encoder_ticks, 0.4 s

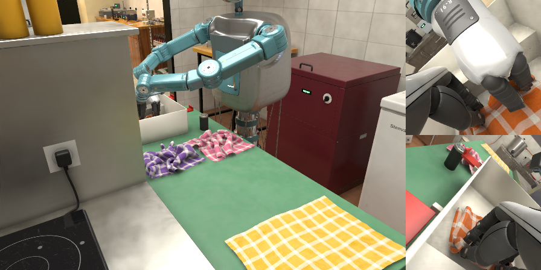R joints 67 37 -75 89 90 -56 -43, 484 -100 33, 0 0 -100, 9 100 0, 1, tips 15 35 125, 22 50 126, 5 51 126. L joints 72 -8 -66 37 80 -58 -48, 562 -100 34, 0 0 -100, -17 99 0, 1, tips 12 -35 125, 20 -49 125, 4 -53 124. Torso joints 307. Base. Camera 1002 1228 601, -46 -78 -44, -85 52 -3
2811,2470,1190,3064,3077,1410,1559,1,15,35,125,22,50,126,5,51,126,2863,1952,1302,2467,2954,1393,1505,1,12,-35,125,20,-49,125,4,-53,124,307,0,0,2048

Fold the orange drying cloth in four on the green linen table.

2810,2471,1191,3062,3079,1410,1554,32,15,22,125,21,73,126,4,71,125,2883,1946,1250,2440,3016,1410,1487,32,16,-23,124,21,-73,125,4,-70,125,307,0,0,2048
